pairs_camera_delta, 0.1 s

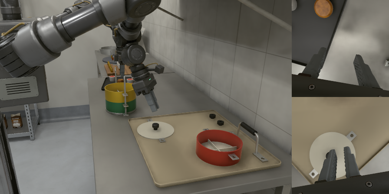R 33 38 940, 38 90 20, -32 33 -89, 16. L -138 -135 1450, -3 94 33, 18 33 -93, 54. Base. Camera 484, 0 -94 -35

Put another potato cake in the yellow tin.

R: position x=+0 y=+0 z=+0 | L: position x=-9 y=-10 z=+53 rotation rx=+0.0 ry=-5.0 rz=+0.6 | base forward=+0 left=+0 turn_left=+0.0
